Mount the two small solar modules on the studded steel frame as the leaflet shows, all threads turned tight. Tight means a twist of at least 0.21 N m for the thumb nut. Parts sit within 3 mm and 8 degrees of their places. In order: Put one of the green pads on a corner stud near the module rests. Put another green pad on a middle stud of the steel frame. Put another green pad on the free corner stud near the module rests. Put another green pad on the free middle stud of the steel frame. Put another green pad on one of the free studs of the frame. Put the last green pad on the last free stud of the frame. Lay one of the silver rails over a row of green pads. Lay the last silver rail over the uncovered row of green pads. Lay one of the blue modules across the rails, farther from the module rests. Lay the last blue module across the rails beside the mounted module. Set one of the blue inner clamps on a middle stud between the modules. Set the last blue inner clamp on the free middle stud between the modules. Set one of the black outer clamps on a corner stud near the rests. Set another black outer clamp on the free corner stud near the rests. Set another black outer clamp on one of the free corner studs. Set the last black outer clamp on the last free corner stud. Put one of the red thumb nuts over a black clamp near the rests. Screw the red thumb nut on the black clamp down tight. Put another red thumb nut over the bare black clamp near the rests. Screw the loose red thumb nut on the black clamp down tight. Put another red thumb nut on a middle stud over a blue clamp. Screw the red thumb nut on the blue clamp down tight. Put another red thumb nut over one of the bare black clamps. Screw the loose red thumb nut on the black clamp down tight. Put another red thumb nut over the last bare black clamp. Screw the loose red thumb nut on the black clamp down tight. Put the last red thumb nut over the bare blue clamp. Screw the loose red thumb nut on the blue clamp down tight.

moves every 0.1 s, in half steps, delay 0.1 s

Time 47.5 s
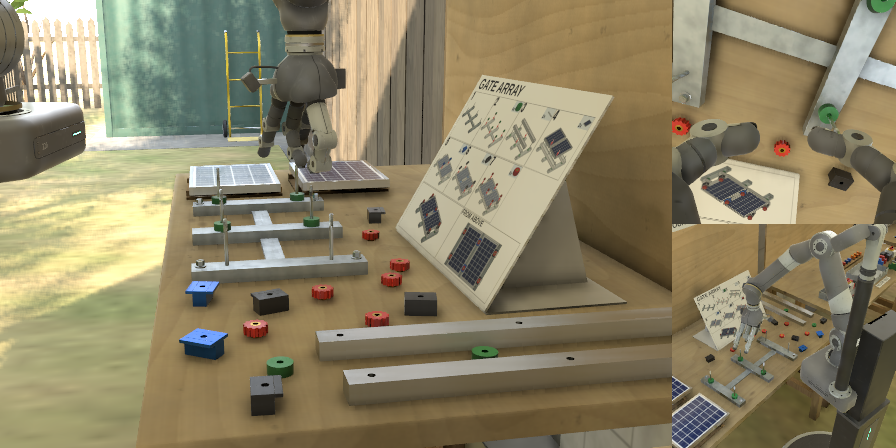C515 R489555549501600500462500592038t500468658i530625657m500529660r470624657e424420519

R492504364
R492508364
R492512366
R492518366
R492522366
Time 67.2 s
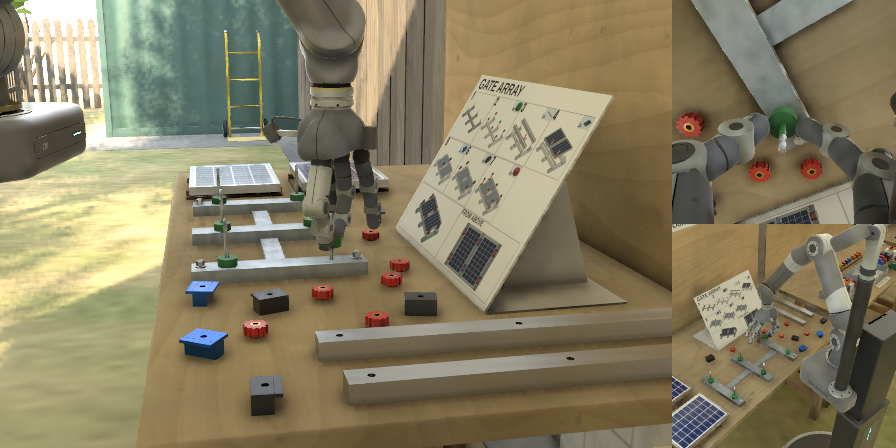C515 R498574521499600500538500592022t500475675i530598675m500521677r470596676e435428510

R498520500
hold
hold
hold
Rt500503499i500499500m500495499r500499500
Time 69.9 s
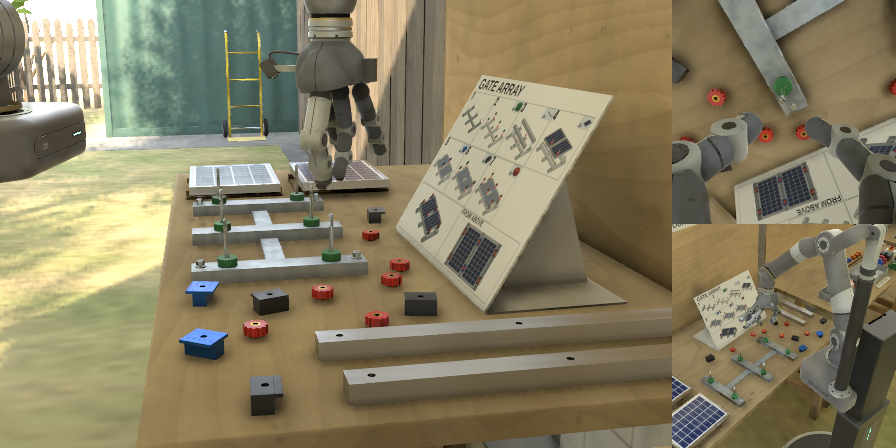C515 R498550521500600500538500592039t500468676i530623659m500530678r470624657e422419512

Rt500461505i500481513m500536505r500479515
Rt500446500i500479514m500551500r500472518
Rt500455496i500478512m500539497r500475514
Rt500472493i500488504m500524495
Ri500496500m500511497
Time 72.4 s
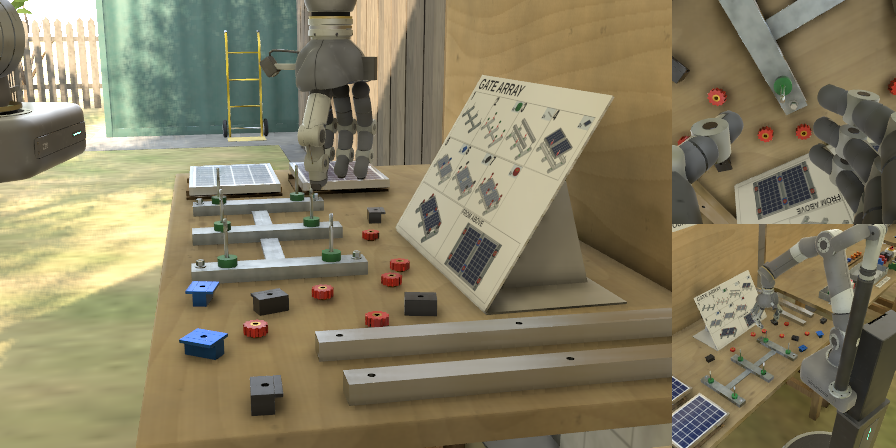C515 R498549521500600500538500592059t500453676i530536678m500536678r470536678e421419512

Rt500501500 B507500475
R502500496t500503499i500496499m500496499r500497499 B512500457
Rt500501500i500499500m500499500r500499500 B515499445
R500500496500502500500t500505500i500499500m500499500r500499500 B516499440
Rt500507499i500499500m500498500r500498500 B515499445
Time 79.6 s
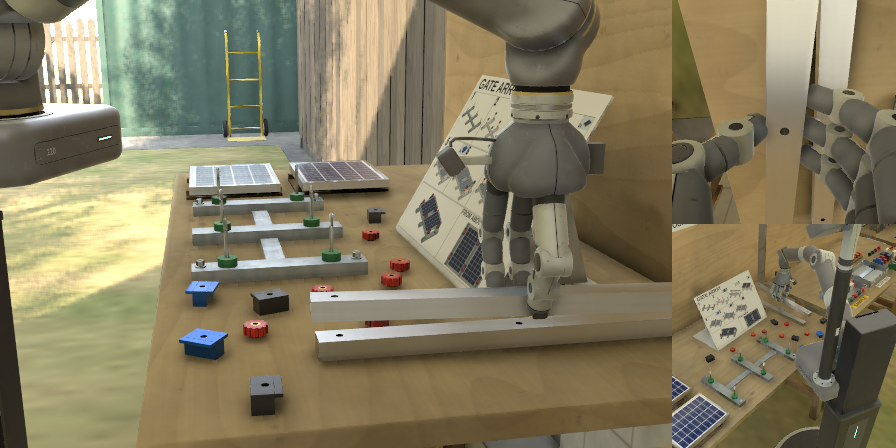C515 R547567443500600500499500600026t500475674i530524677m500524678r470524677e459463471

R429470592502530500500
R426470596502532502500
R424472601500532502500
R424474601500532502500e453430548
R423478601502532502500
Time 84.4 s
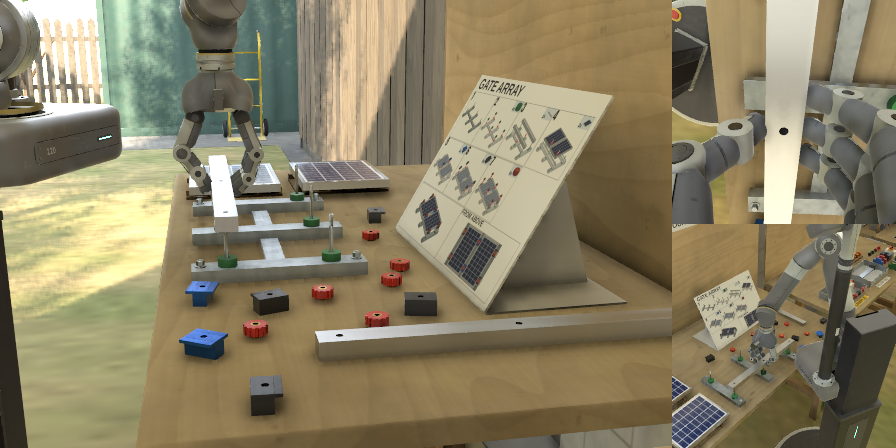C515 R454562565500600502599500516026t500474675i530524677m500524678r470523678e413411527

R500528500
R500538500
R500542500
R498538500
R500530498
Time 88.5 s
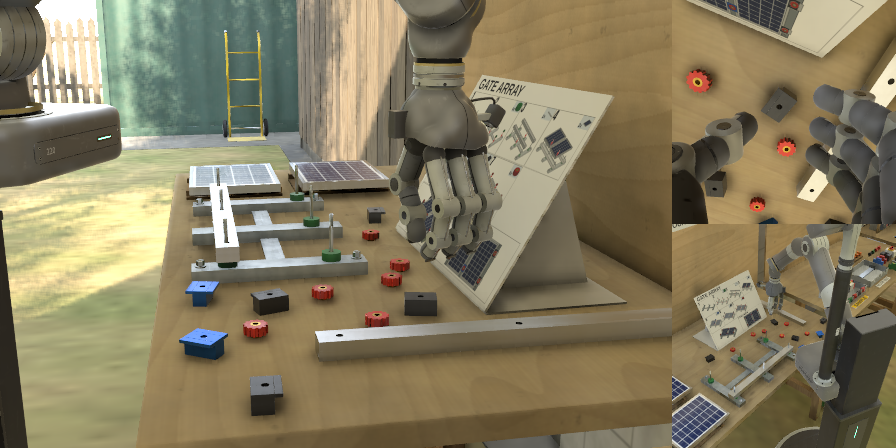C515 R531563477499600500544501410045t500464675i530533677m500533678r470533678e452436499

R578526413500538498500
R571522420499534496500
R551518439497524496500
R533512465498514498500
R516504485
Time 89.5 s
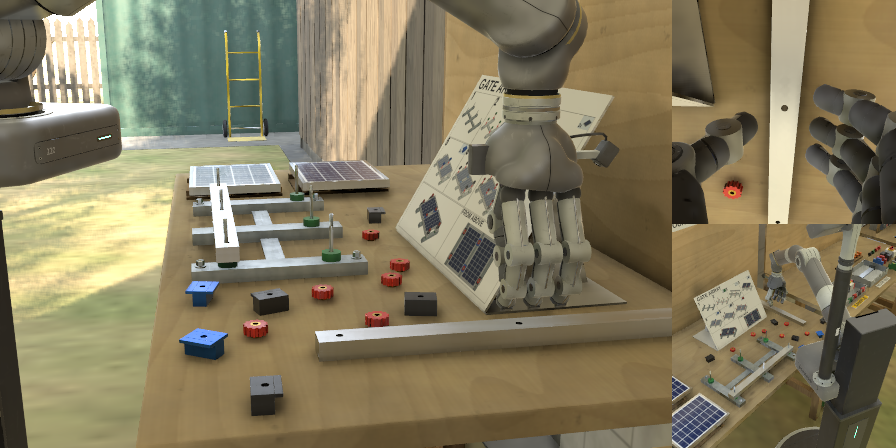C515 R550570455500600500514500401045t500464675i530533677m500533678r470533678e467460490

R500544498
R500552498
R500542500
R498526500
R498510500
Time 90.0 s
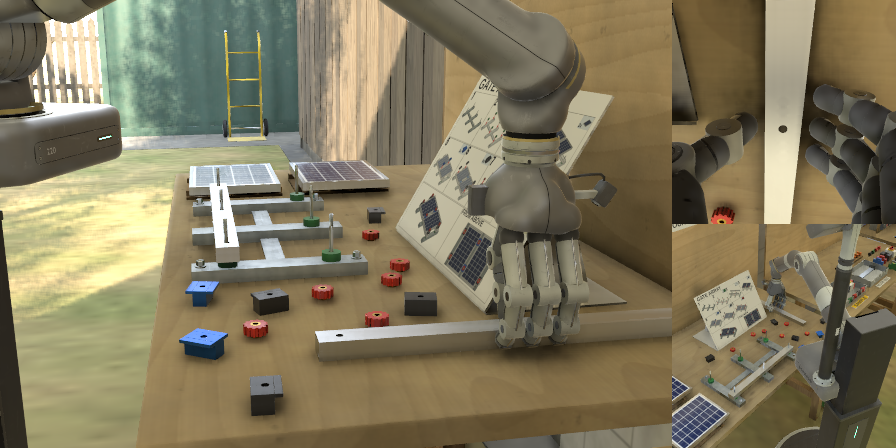C515 R550581455500600500514500401045t500464675i530533677m500533678r470533678e469466488

R500504500
hold
R500500500t500503500i500497500m500496500r500497500
Rt500511500i500489500m500489500r500489500
Rm500489500
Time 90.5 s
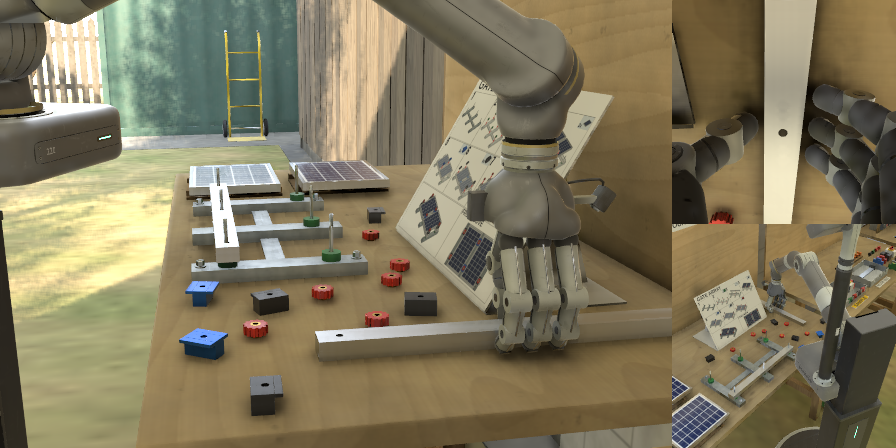C515 R550582455500600500514500401042t500466675i530531677m500531678r470531678e469467488

Rt500503500i500499500m500501500r500499500
Rt500505498i500499499m500498499r500498499
Rt500515495i500493498m500492498r500493498
Rt500524491i500488497m500486496r500487496
Rt500523491i500488497m500487496
Rt500524490i500487496m500486496r500487496
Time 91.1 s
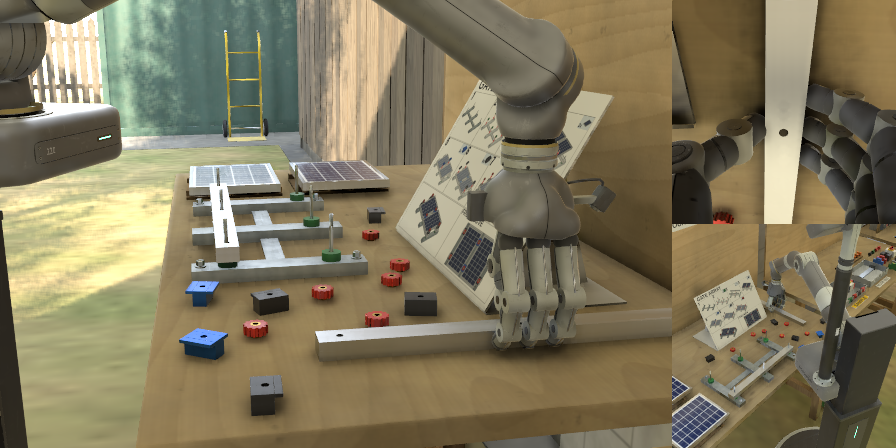C515 R550582455500600500514500401026t500474675i530524677m500524677r470524677e469467488

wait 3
R500492500
R498482500
R492462501
R481446505500502500500
R448438514500504500500
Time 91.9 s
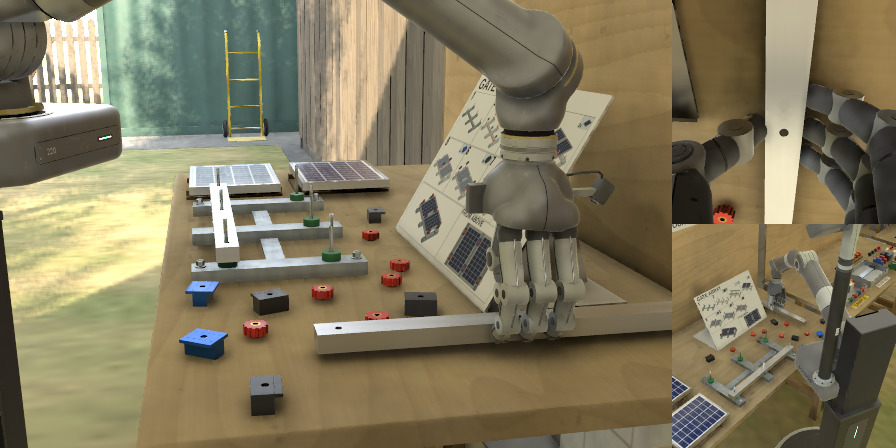C515 R549579455500600500514500401026t500475675i530524677m500524678r470524677e468464489

R416442521500508500500
R397442526500510500500
R389442529500510502500
R387442530500508502500
R387442532500508502500
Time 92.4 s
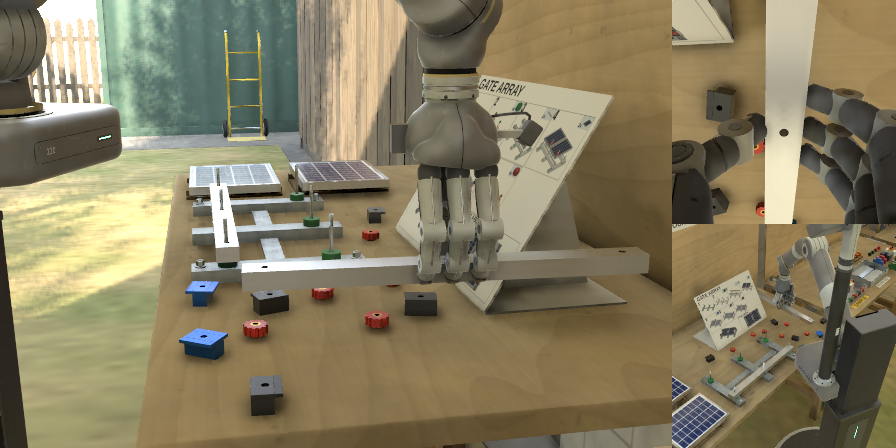C515 R527563460501600499506499400026t500475675i530524677m500524678r470524677e452438495

R388442535502508502500
R394442545
R420454569501486504500
R450472599501468504500
R476490621501452504500
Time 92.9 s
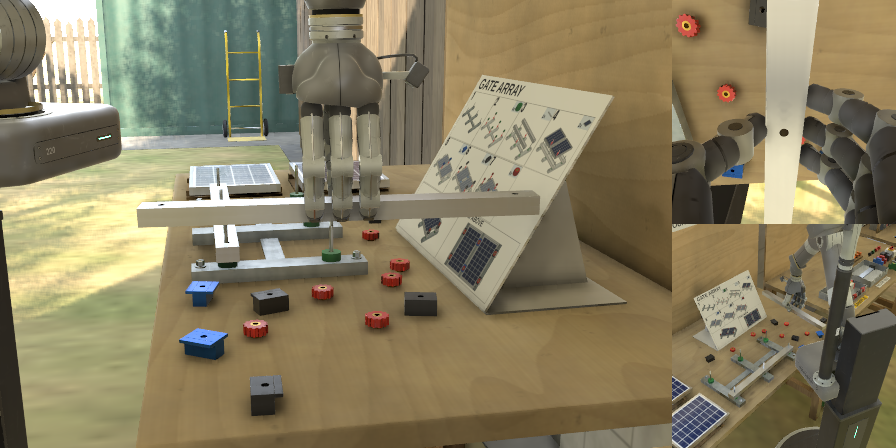C515 R498548473502600500506500400026t500475675i530524677m500524678r470524677e427417505

R487502627500442502500
R492508629500438502500
R494508628500438502500
R493508628500438500500
R494510628502436500500
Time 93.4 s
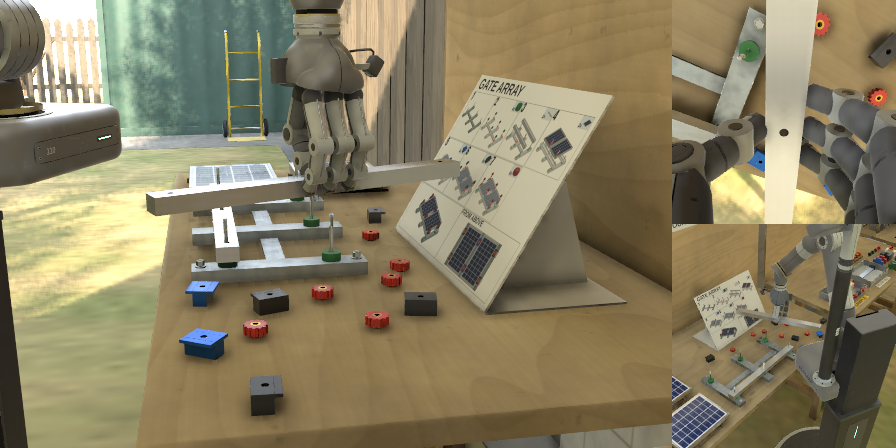C515 R494549507500600499556499417026t500475675i530524677m500524678r470524677e421413514

R494510628502436502500
R495510626500438502500e517508520
R494510628500438500500
R493512627502438500500
R495510622502440500500
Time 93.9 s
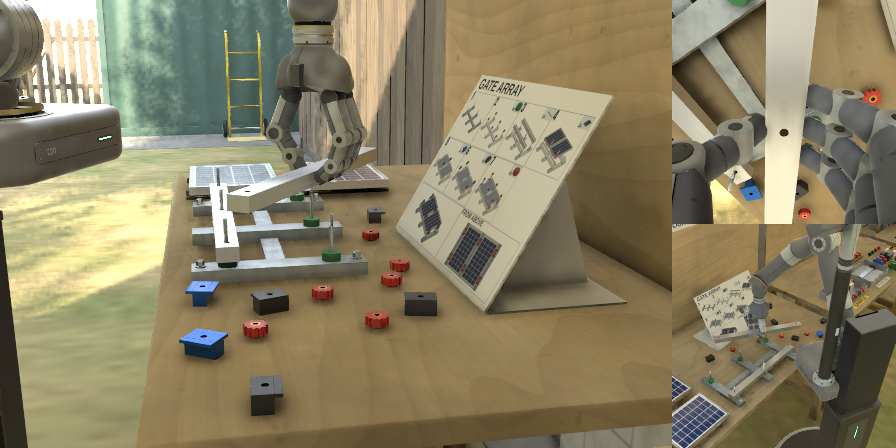C515 R492553543500600499594500465026t500475675i530524677m500524678r470524677e424415521

R495510614502444500500
R496506590502456500500
R497502557502472500500
R498500527502486500500
hold
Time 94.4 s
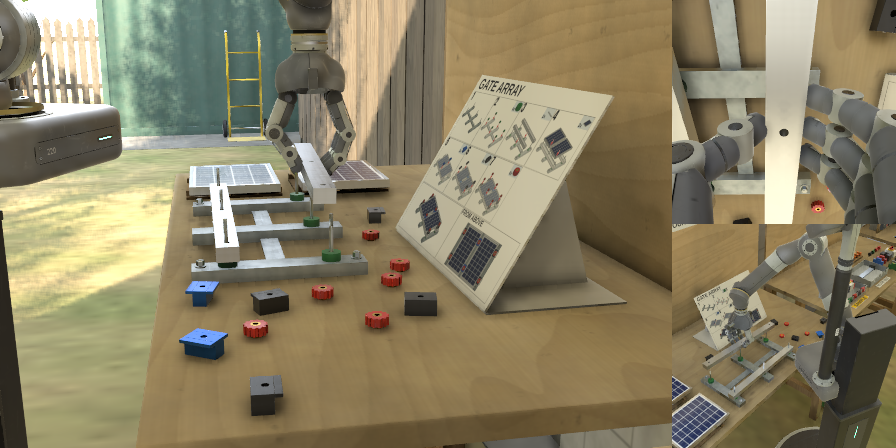C515 R491555570500600499599500511026t500475675i530524677m500524678r470524677e431419529

hold
hold
hold
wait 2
R500498498
hold
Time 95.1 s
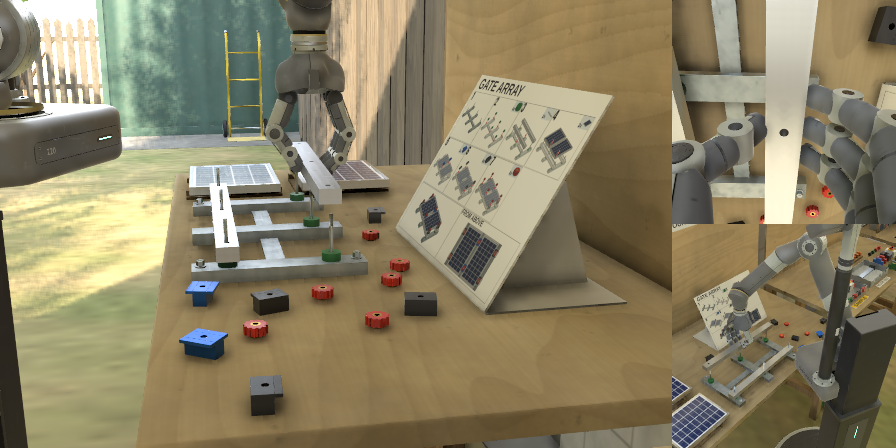C515 R491555571500600500599500512026t500475675i530524677m500524678r470524677e431419529

hold
R500504498500498500500
R498512498502496500500
R498514498502496500500
R498512500502496500500
R498508500
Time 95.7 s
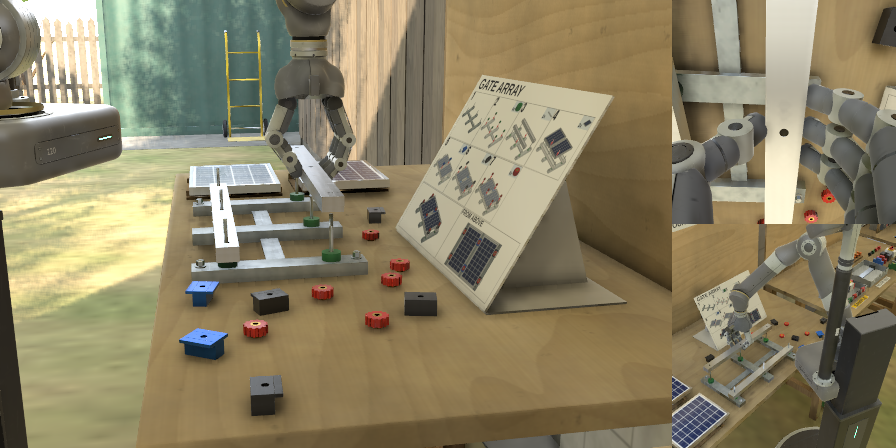C515 R491558571500600501599499515026t500475675i530524677m500524678r470524677e433420528

Rt500523491m500486495
hold
hold
R500502500
R500508500
R500510500
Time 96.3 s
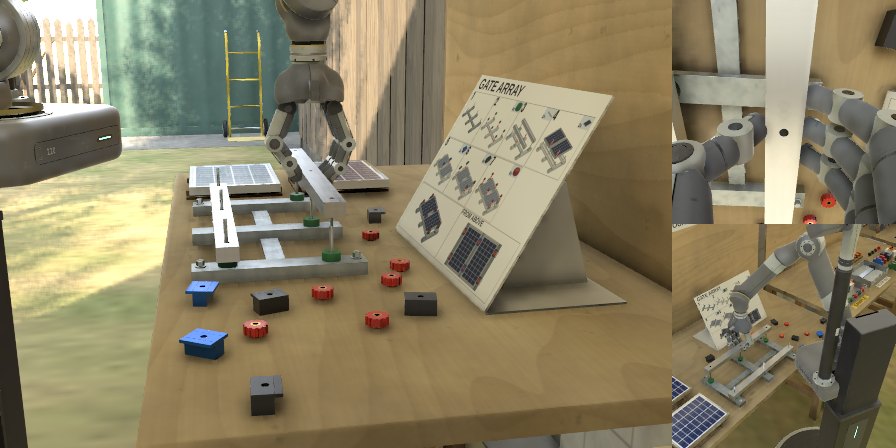C515 R490560571500600501599499516026t500475675i530524677m500524678r470524677e434421529

R500510500
hold
hold
hold
hold
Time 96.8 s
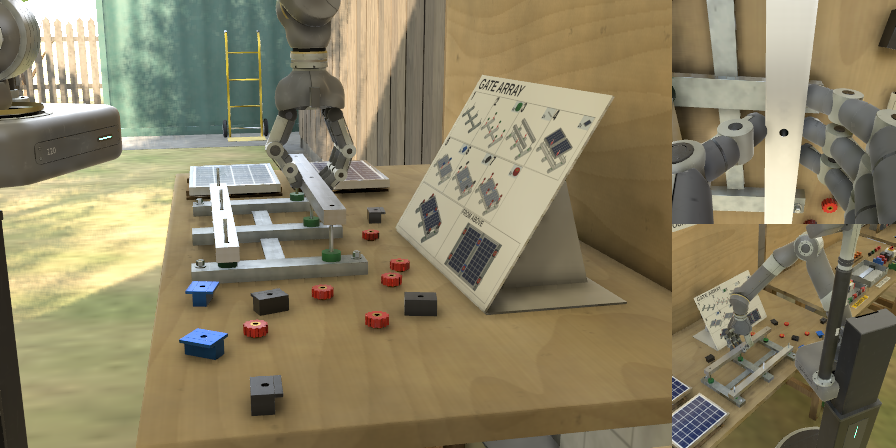C515 R491562571500600501599499516026t500475675i530524677m500524678r470524677e435422529

R500510498
R500526498
R498538500
R498544500
R500540500
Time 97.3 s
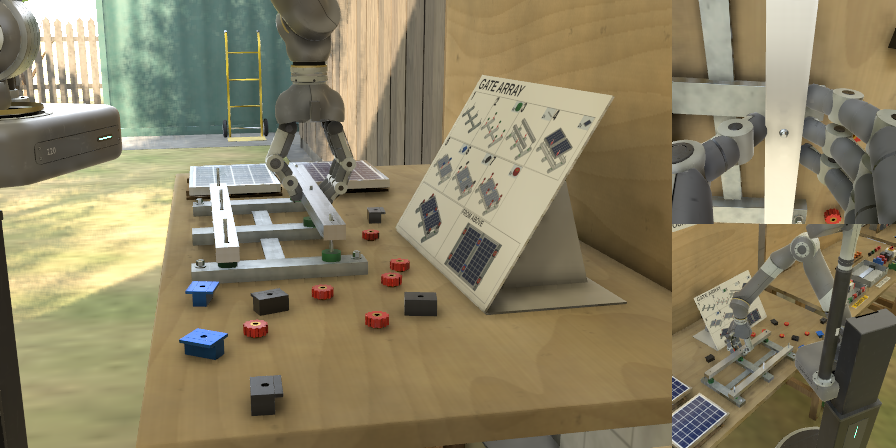C515 R490569571500600501599500515026t500475675i530524677m500524678r470524677e439424530

R500530498
R500514500
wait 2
R500502500t500517494i500490497m500489496r500490497
Rt500506498i500497499m500496499r500497499
Rt500499500i500501500m500501500r500501500
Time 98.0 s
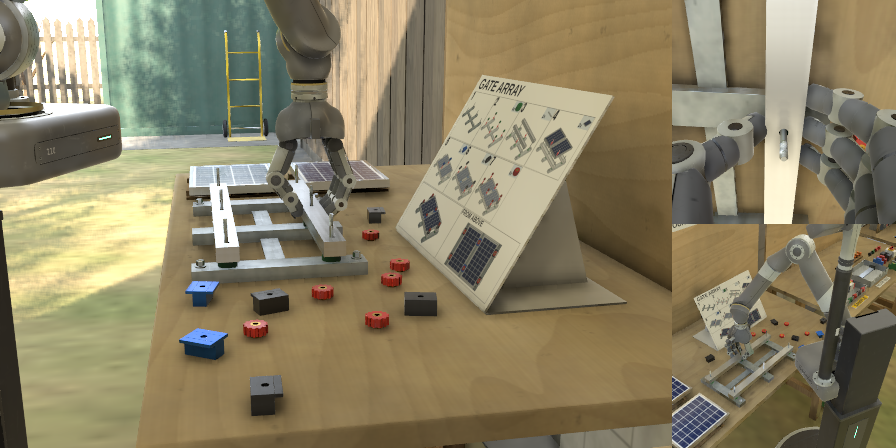C515 R491574571501600501599499516026t500474675i530524677m500524677r470524677e443427532

Rt500498500i500502500m500502500r500502500
Rt500497500i500503500m500503500r500503500
Rt500496500i500504500m500504500r500504500
Rt500493500i500506500m500507500r500507500
Ri500506500
Rt500496500
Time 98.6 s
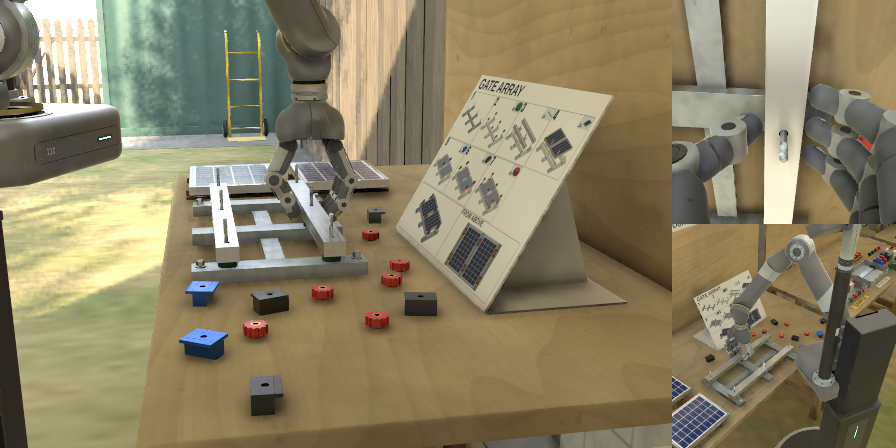C515 R491575571500600501599499516040t500467675i530530678m500531678r470531677e443427532

Rt500498501r500502501
R500498500
R500488500
R500472500
R498446498i500500501
R498426498
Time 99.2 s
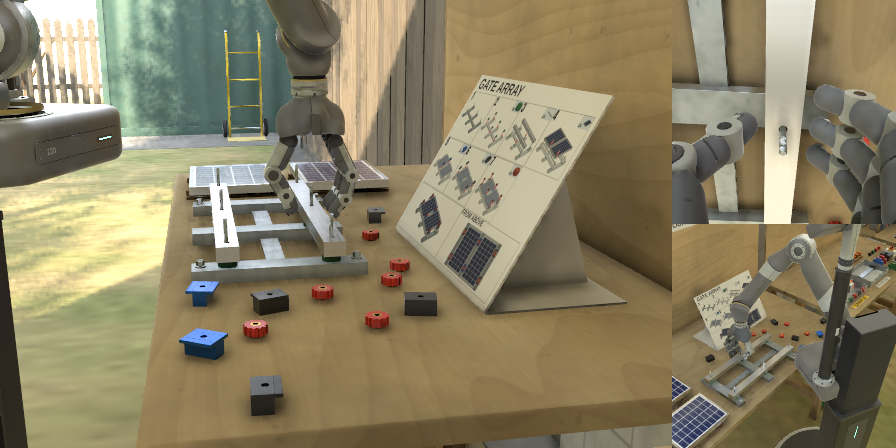C515 R491572571501600502599499516045t500464676i530533678m500533678r470534678e441426531

R500418500
R500422502498500502500
R500442500496500503500
R500464500
R500484500
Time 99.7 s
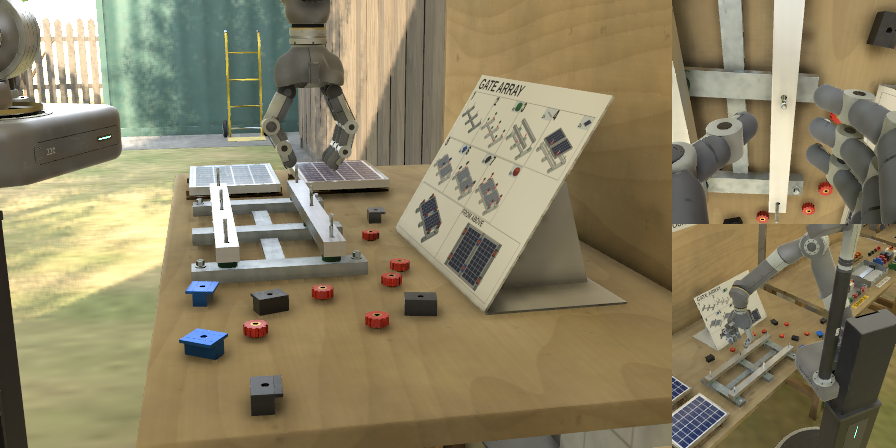C515 R490552571500600500599500516045t500464676i530533678m500533678r470534678e429418528

hold
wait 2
R500500500
Rt500495501i500505500m500505501r500504500
Rt500474503i500526502m500526503r500526502
Rt500445497i500546499m500552498r500546499
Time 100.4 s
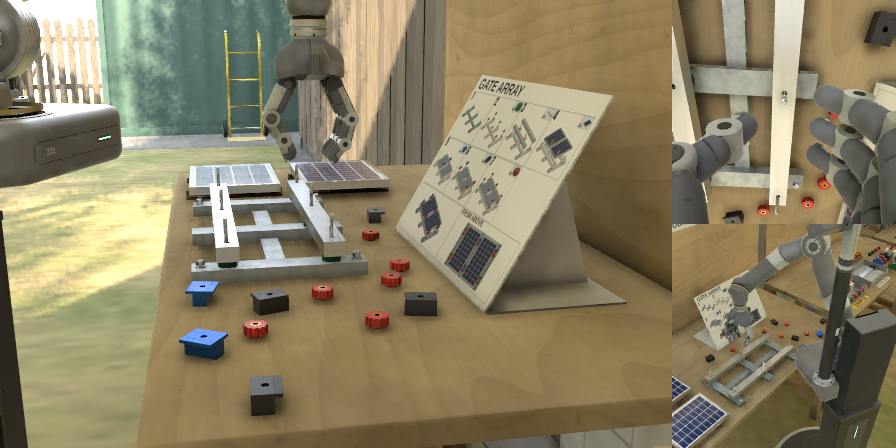C515 R490550571500600500599500516047t500464676i530534678m500534678r470534678e428417528

Rt500432486i500571485m500562490r500571485
Rt500442479i500558481m500549486r500558481
Rt500464482m500533485
Rt500481487i500515490m500521487r500516490
hold
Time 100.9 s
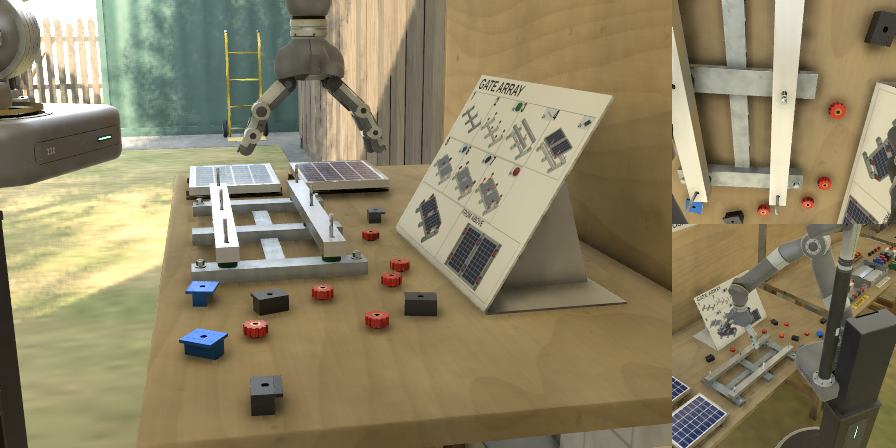C515 R490550571500600500599500516152t500390663i530612665m500606668r470612665e428417528

Rt500494496m500506496
Rt500497497r500501499
B500500505
Rt500500499 B500500518
R498500502 B500500536
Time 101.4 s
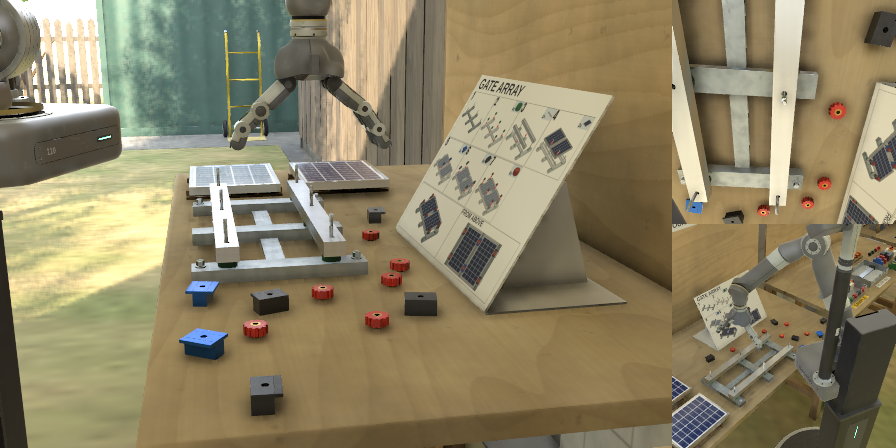C515 R490550572500600500599500516152t500381656i530617661m500618660r470618660e428417528

B500500551
B500500558
B500500558
R500500500 B500500551
B500500538
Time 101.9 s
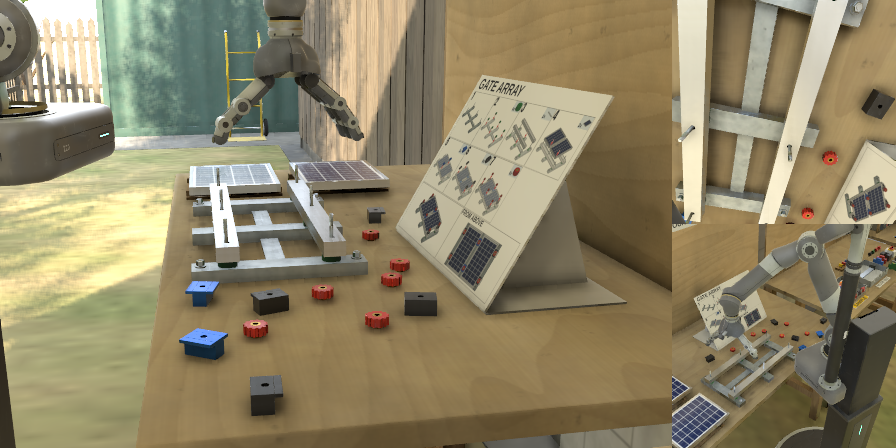C515 R479550593500600500594500534152t500381656i530617661m500618660r470618660e426417539

B500500520
R502498496
hold
hold
hold
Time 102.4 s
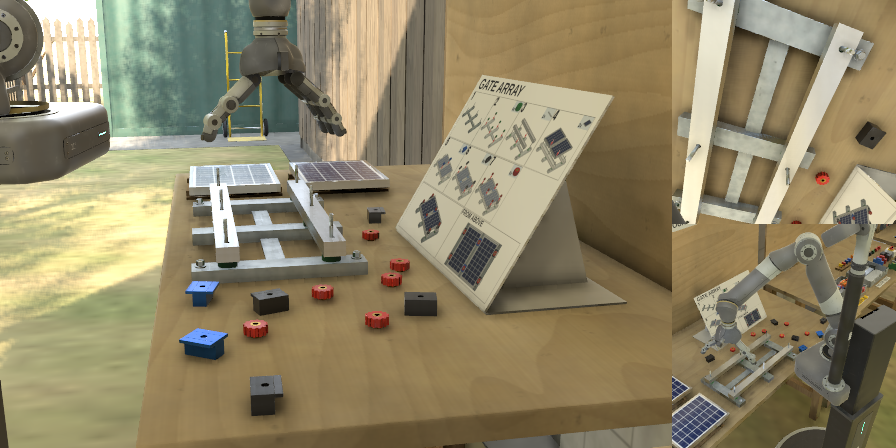C515 R474550601500600500591500541152t500381656i530617661m500618660r470618660e425417543

R500500502t500500501i500499501m500499501r500499501
R494504515500502500500t500504505i500495503m500494503r500494503
R486508535500504500500
R475514566500506500500t500503502i500499500m500500499r500499500
R464520593500510500500t500503502i500499501m500499501r500499501
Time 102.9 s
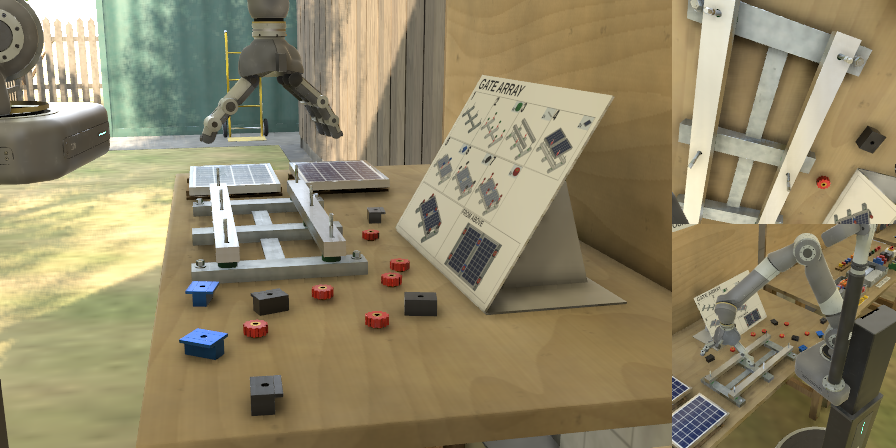C515 R472551604500600500592500539152t500383659i530614663m500613663r470613663e426418545

R458526608500512500500i500499500
R457526614500512498500
R455526616500512498500m500499500r500499500
R455526616502512500500
R455526616502512500500
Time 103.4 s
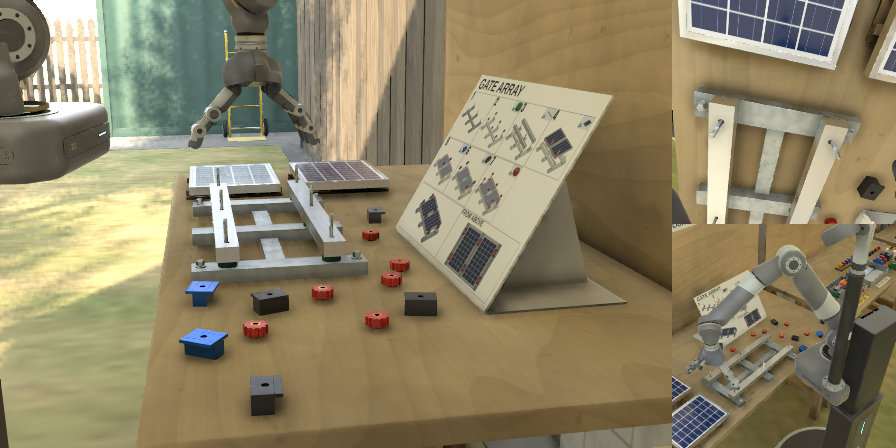C515 R461557634500600499596500529152t500386661i530612663m500612664r470612664e429427563

R457526614502512498500
R458524610502512498500
R461522600502512500500
R472518573502508500500
R483510544502504498500
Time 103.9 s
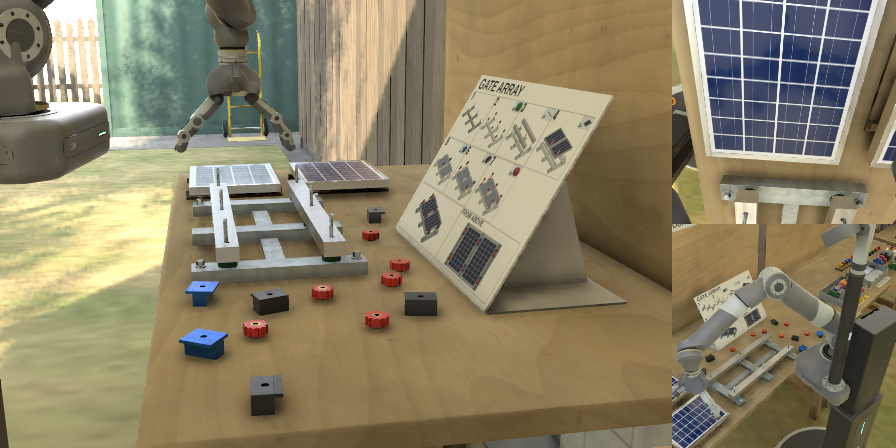C515 R449564665500600499599501517152t500386661i530612663m500612663r470612663e426442585

R492502519
hold
hold
hold
R500516500
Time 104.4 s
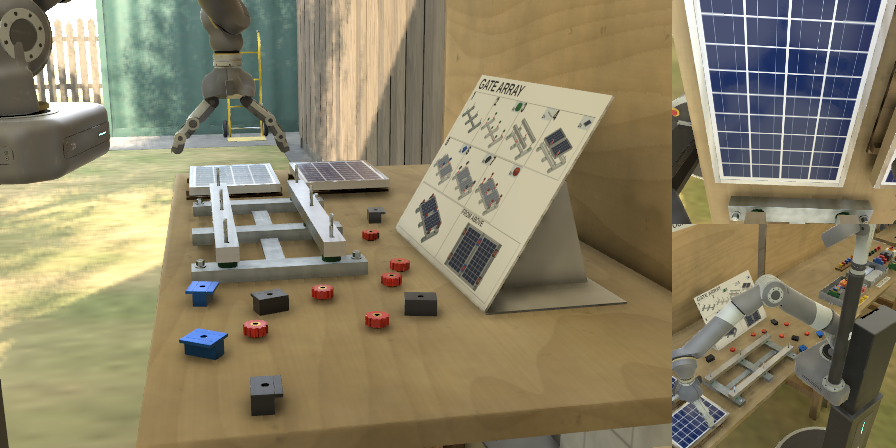C515 R446566671500600500599500515152t500386661i530612663m500612663r470612663e425446589

R500534500
R502552500
R502560498
R500552498502500500500
R500532500
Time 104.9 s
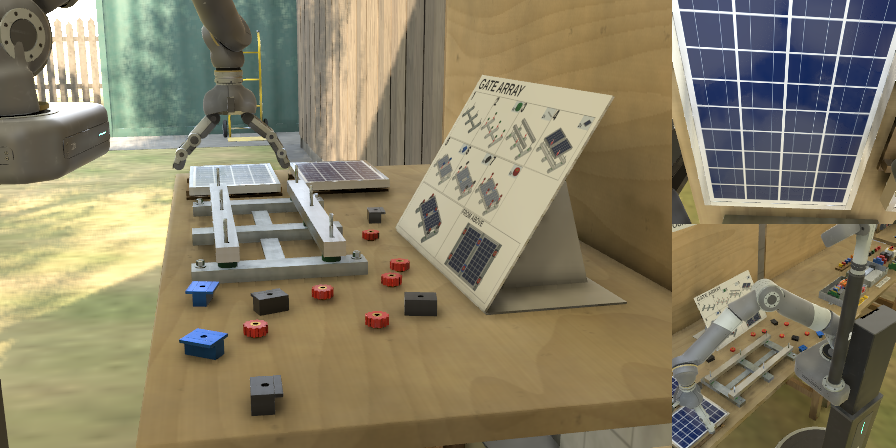C515 R447576671500600499599500515152t500386661i530612663m500612663r470612663e427451592

R500514500
hold
hold
Rt500504504i500495504m500495504r500495504
Rt500512509i500488509m500488509r500488509
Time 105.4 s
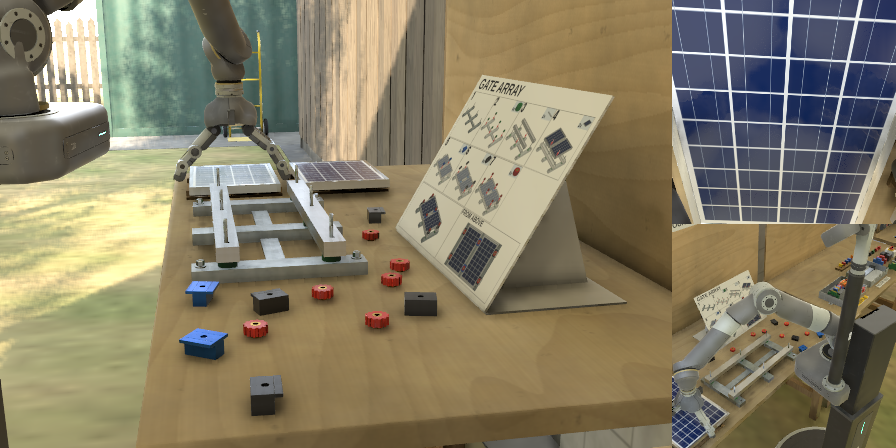C515 R447581671500600500599500515152t500386661i530612663m500612663r470612663e427453593

Rt500513510i500488509m500488509r500488509
Rt500513509i500488508m500488508r500488508
Rt500506503i500498500m500498500r500498500
Rt500516507i500494502m500494502r500494502
Rt500526510i500489504m500489504r500489504
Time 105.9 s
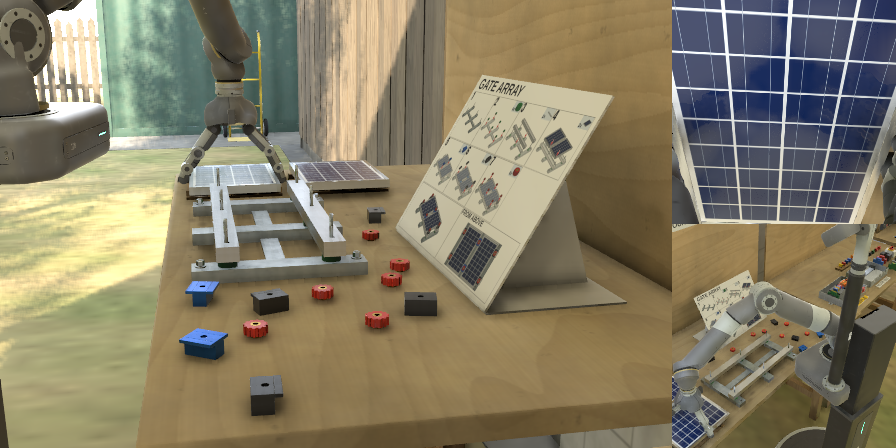C515 R447581671500600500599500515152t500394668i530603670m500603670r470603670e427453593

R500500498t500526511i500487506m500487506r500487506
hold
Ri500486506m500486506r500486506
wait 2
R500492498
R500482498
R500456500
R501430494500498500500
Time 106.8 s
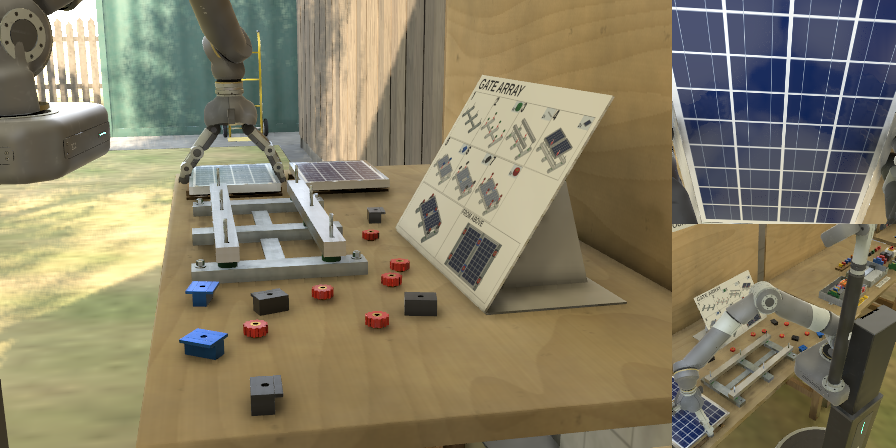C515 R447580670500600500599500515152t500396669i530602670m500602670r470602670e427452593

R508412461500486500500
R518414424500474500500
R526428394500464500500
R526444378500458500500e513430403
R528454374498458502500e507438400
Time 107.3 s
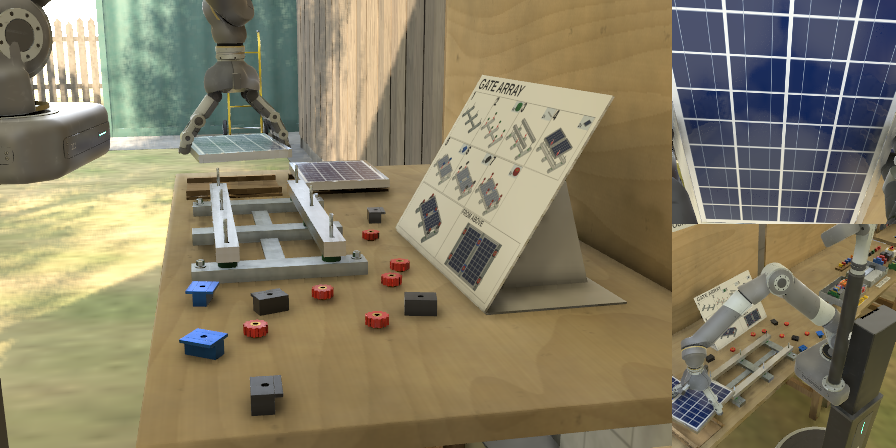C515 R450560656501600501595499533152t500396669i530602670m500602670r470602670e426435577

R528456372498458502500e496444405
R526464372498456502500
R528472370498456500500t500523510
R531482369498458500500
R531490369498456502500
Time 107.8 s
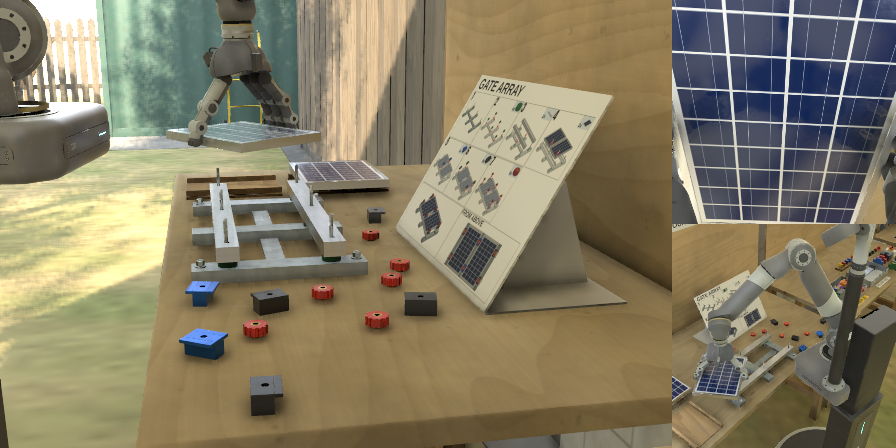C515 R458551621501600501572499569152t500396669i530602670m500602670r470602670e425419550

R529496368498456502500
R528502370498458502500
R531508369498458500500
R531512369498456500500
R529514368498456500500
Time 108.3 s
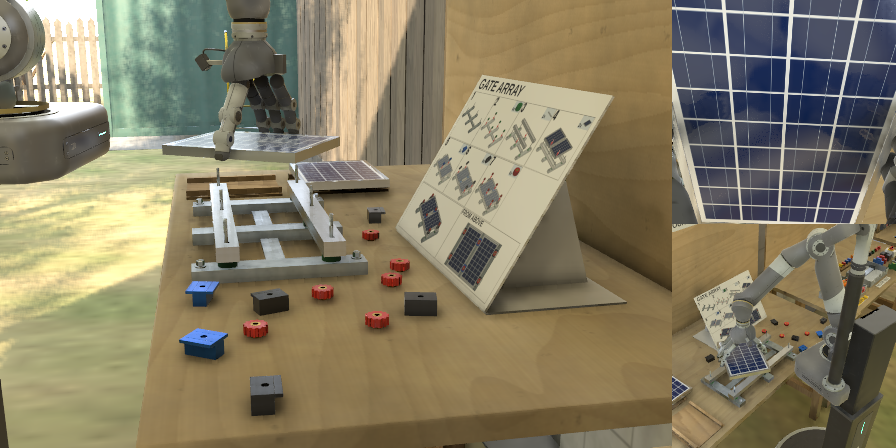C515 R466551585500600501537499593152t500396669i530602670m500602670r470602670e418413532

R528516372498458500500
R528518376498458500500
R525520386498462500500
R519514416498472500500
R512508449496482500500
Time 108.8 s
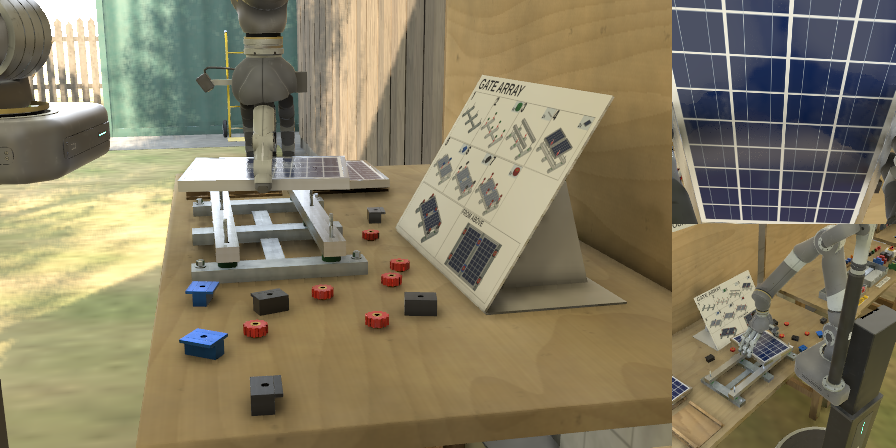C515 R474557550500600502496498600152t500396669i530602670m500602670r470602670e417412520

R504502478
hold
R500494500
hold
R500498500500500500500
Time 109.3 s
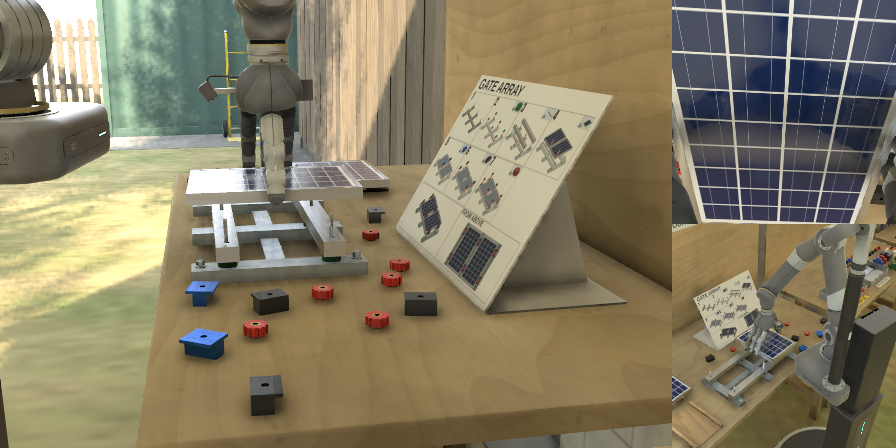C515 R476558543500600500488500599152t500396669i530602670m500602670r470602670e418412518

R500512502500496500500t500522509m500486506r500486506
R500524502500494500500
R500536500
R500540500
R498538500
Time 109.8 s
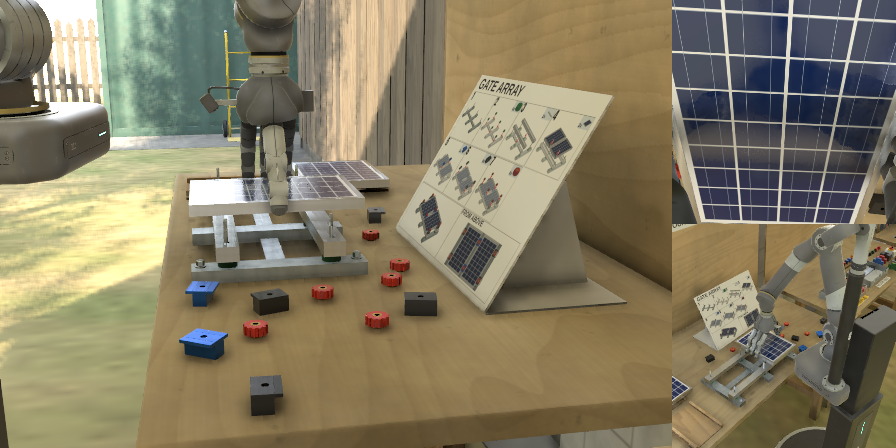C515 R476564543500600500485500599152t500396668i530602670m500601671r470601671e424415517

R498528500
R498514500
hold
R500496500
hold
